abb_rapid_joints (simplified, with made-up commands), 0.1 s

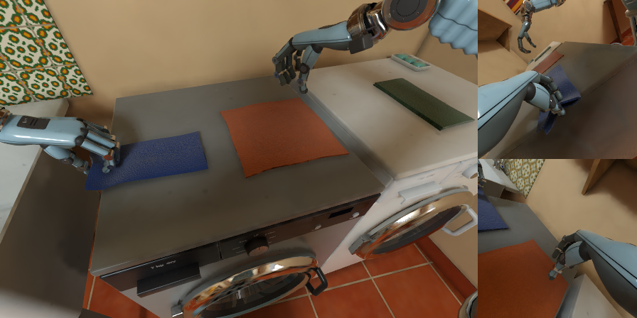R joints 47 91 -21 107 90 -54 10, 584 -290 143, 1 0 -100, 92 39 0, 37, tips 16 62 127, 25 116 127, 7 116 127, -11 117 122, -28 119 106. L joints 65 64 -46 72 126 -79 -77, 566 188 22, 0 -3 -100, 3 100 -3, 22, tips 16 -72 128, 25 -110 126, 7 -111 127, -11 -107 122, -28 -110 106. Torso joints 285. Camera 160 -24 391, 66 -20 -72, -29 -96 0
T_ROB_R: MoveAbsJ [47.5,91.0,-21.4,107.2,89.7,-54.0,10.1], v10, fine, tool0;
T_ROB_R: g_MoveTo 37.5;
T_ROB_R: Set_thumb [16.4,62.0,127.4];
T_ROB_R: Set_index [24.9,115.9,127.2];
T_ROB_R: Set_middle [6.7,116.0,127.4];
T_ROB_R: Set_ring [-11.1,116.8,122.4];
T_ROB_R: Set_little [-27.7,118.9,106.0];
T_ROB_L: MoveAbsJ [65.1,64.0,-45.5,71.7,126.4,-79.4,-77.0], v10, fine, tool0;
T_ROB_L: g_MoveTo 22.0;
T_ROB_L: Set_thumb [16.1,-72.3,127.9];
T_ROB_L: Set_index [24.6,-110.5,126.5];
T_ROB_L: Set_middle [6.6,-111.3,126.5];
T_ROB_L: Set_ring [-11.0,-106.8,122.3];
T_ROB_L: Set_little [-28.0,-109.9,106.4];
Set_torso [285.0];

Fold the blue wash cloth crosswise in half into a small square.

T_ROB_R: MoveAbsJ [47.6,90.8,-21.5,107.1,89.6,-54.2,10.2], v10, fine, tool0;
T_ROB_R: g_MoveTo 37.8;
T_ROB_R: Set_thumb [16.5,62.0,127.4];
T_ROB_R: Set_index [24.8,115.3,127.5];
T_ROB_R: Set_middle [6.7,116.1,127.3];
T_ROB_R: Set_ring [-11.1,116.9,122.4];
T_ROB_R: Set_little [-28.4,119.0,106.2];
T_ROB_L: MoveAbsJ [65.3,64.2,-46.4,71.8,126.5,-78.9,-77.1], v40, fine, tool0;
T_ROB_L: g_MoveTo 14.1;
T_ROB_L: Set_thumb [16.0,-76.3,125.4];
T_ROB_L: Set_index [24.6,-106.6,127.5];
T_ROB_L: Set_middle [6.6,-106.5,127.5];
T_ROB_L: Set_ring [-11.0,-102.8,122.2];
T_ROB_L: Set_little [-27.1,-105.5,106.4];
